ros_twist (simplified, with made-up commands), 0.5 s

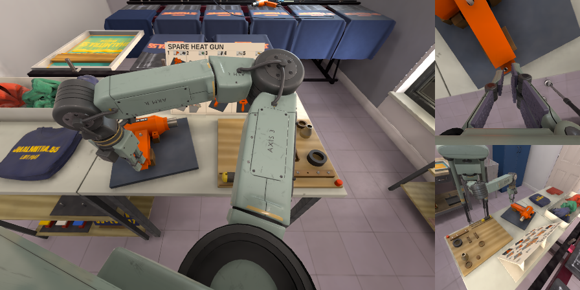R 420 362 106, 16 8 -98, 9 -99 -7, 13. Base. Head 20 50. Camera 228 27 536, 60 22 -77, 34 -94 0

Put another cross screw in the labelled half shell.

twist: {linear: {x: 0.089, y: -0.209, z: 0.006}, angular: {x: -0.06, y: 0.07, z: 0.13}}
gripper: {position: 0.024}
cmd_vel: {linear: {x: 0.000, y: 0.000}, angular: {z: 0.000}}
head: {pan: 0.00, tilt: 0.00}
